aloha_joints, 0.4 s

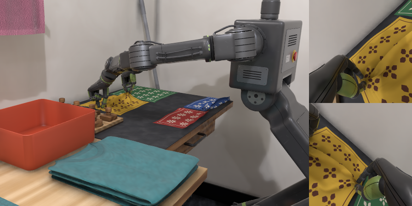R joints 76 5 -81 46 54 -54 37, 685 -11 805, 0 1 -100, 98 19 0, 0, tips 16 38 123, 16 54 124, 7 45 63, -10 43 56, -22 42 51. L joints 80 27 -97 59 -116 45 -138, 680 194 775, -1 -1 -100, -100 5 1, 0, tips 16 -38 123, 16 -60 125, 7 -43 68, -10 -40 61, -21 -40 55. Torso joints 343. Base. Camera -342 1244 1201, 55 -79 -27, -82 -57 2
[1.395, 0.480, -1.695, 1.025, -2.017, 0.783, -2.408, 0.00, 0.016, -0.038, 0.123, 0.016, -0.060, 0.125, 0.007, -0.043, 0.068, -0.010, -0.040, 0.061, -0.021, -0.040, 0.055, 1.331, 0.079, -1.420, 0.796, 0.944, -0.940, 0.652, 0.00, 0.016, 0.038, 0.123, 0.016, 0.054, 0.124, 0.007, 0.045, 0.063, -0.010, 0.043, 0.056, -0.022, 0.042, 0.051, 0.343, 0.000, 0.000, 0.000]

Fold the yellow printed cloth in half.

[1.387, 0.477, -1.698, 1.018, -2.011, 0.786, -2.415, 0.00, 0.016, -0.043, 0.122, 0.017, -0.050, 0.122, 0.007, -0.043, 0.064, -0.010, -0.041, 0.057, -0.021, -0.041, 0.052, 1.331, 0.077, -1.419, 0.791, 0.946, -0.938, 0.649, 0.00, 0.017, 0.052, 0.118, 0.019, 0.041, 0.119, 0.007, 0.045, 0.063, -0.011, 0.042, 0.056, -0.021, 0.042, 0.051, 0.343, 0.000, 0.000, 0.000]
